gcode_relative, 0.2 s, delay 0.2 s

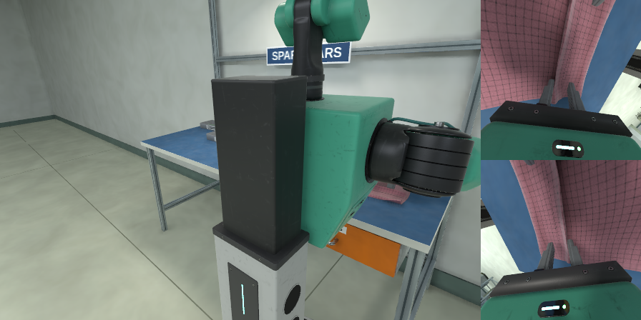R 588 -88 834, -42 0 -91, 91 2 -42, 28. L 588 53 832, -43 0 -90, -90 -3 43, 28. Base. Camera -488 -314 1332, 67 65 -36, 69 -73 -5

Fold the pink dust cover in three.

T1 G91 G1 X-1.4 Y-0.5 Z9.3 A0.0 B-1.4 C0.0 S27.6
T2 G91 G1 X-2.5 Y0.1 Z10.3 A0.0 B-1.3 C-0.1 S28.2
